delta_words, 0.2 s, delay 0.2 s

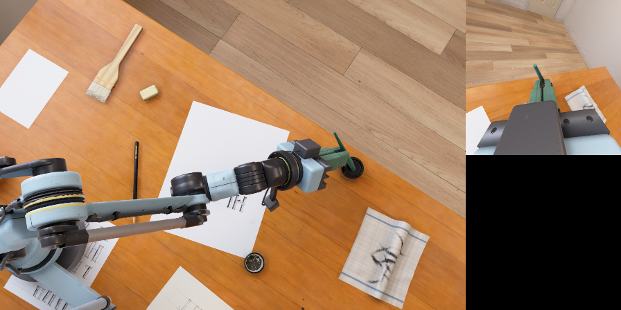R 205 863 171, 81 52 27, 56 -55 -62, 7. Camera 1698, 1 98 20, 100 -1 0

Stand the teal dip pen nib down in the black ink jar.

R right 0 open 25
